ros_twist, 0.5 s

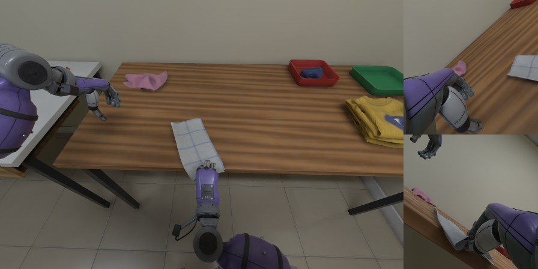R 409 -6 13, 77 -3 -64, 64 0 77, 0, tips 14 37 126, 21 50 125, 4 53 127, -12 48 122. L 539 293 164, 0 1 -100, -97 26 0, 50, tips 15 -15 124, 21 -79 125, 4 -79 126, -13 -79 122. Base. Head 0 52. Camera 168 0 507, 62 0 -78, 0 -100 0

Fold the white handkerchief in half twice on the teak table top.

right_twist: {linear: {x: 0.024, y: 0.007, z: 0.069}, angular: {x: -0.13, y: 0.39, z: -0.01}}
right_gripper: {position: 0.000}
right_thumb: {thumb_x: 0.001, thumb_y: 0.012, thumb_z: -0.006}
right_index: {index_x: -0.001, index_y: -0.005, index_z: -0.002}
right_middle: {middle_x: 0.000, middle_y: -0.002, middle_z: 0.000}
right_ring: {ring_x: 0.000, ring_y: 0.000, ring_z: 0.000}
left_twist: {linear: {x: 0.000, y: 0.000, z: 0.000}, angular: {x: 0.00, y: 0.00, z: 0.00}}
left_gripper: {position: 0.050}
left_thumb: {thumb_x: 0.000, thumb_y: 0.000, thumb_z: 0.000}
left_index: {index_x: 0.000, index_y: 0.000, index_z: 0.000}
left_middle: {middle_x: 0.000, middle_y: 0.000, middle_z: 0.000}
left_ring: {ring_x: 0.000, ring_y: 0.000, ring_z: 0.000}
cmd_vel: {linear: {x: 0.000, y: 0.000}, angular: {z: 0.000}}
head: {pan: 0.00, tilt: 0.00}
